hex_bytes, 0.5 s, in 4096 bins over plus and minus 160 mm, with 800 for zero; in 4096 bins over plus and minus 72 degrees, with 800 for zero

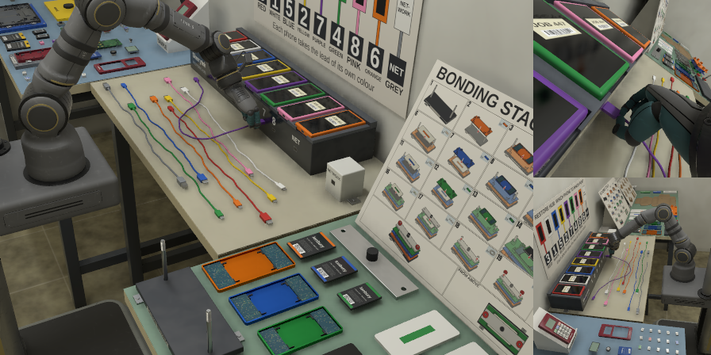R -20 773 1454, 17 97 19, 48 9 -87, 0, tips 14 33 90, 16 44 91, 6 38 53. Base. Camera 802, 1 54 84, 100 -2 0

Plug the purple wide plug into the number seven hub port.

7F17FC800800800800FFA800800800800800800800800800800800800
